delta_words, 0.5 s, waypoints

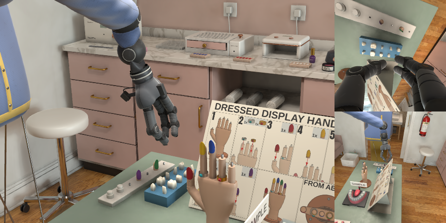R -21 549 1362, 32 95 5, 36 -17 92, 19, tips 0 -21 177, 15 20 178, -15 20 179. Camera 715, -1 33 94, 100 3 0

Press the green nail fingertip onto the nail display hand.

R left 30 down 84 away 84 tipnear 6 ccw 17 tipleft 18 open 1t500499499i500501500m500500500
